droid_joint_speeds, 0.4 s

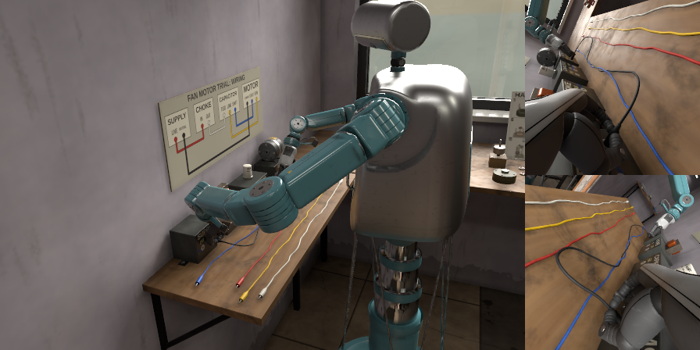R joints 50 49 -60 85 94 -58 -77, 484 -233 32, 21 -1 -98, -4 100 -2, 0, tips 18 37 107, 18 57 108, 6 43 74. L joints 56 52 -69 83 99 -52 -85, 501 264 31, 29 5 -96, 6 100 7, 0, tips 20 -38 106, 19 -57 108, 6 -45 63. Torso joints 373. Base. Camera -126 1177 699, 41 -83 -38, -90 -43 -5

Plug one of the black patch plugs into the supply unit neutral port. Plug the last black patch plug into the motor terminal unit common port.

[0.05, -0.06, 0.01, -0.12, 0.02, -0.05, -0.05, 1.00, 0.002, 0.008, -0.011, 0.004, -0.018, -0.011, 0.000, 0.000, -0.006, 0.00, -0.01, 0.00, -0.01, 0.00, 0.00, 0.00, 1.00, 0.000, 0.000, 0.000, 0.000, 0.000, -0.002, 0.000, 0.000, 0.000, 0.000, 0.000, 0.000, 0.000]
